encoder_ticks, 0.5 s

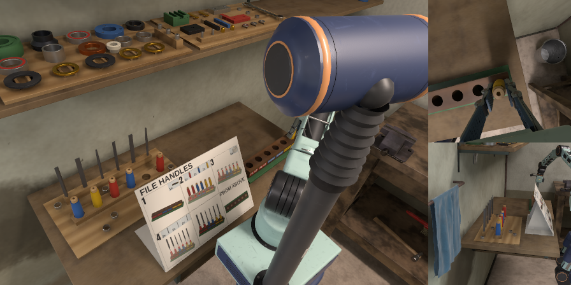R joints 62 61 5 61 6 54 -69, 406 -552 84, 17 2 -99, 11 -99 0, 28. Torso joints 418. Base. Camera -199 480 942, 57 -50 -65, -60 -80 9
2751,2744,2101,2742,2116,2662,1258,28,418,0,0,2048

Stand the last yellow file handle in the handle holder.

2748,2744,2101,2740,2116,2663,1261,44,418,0,0,2048
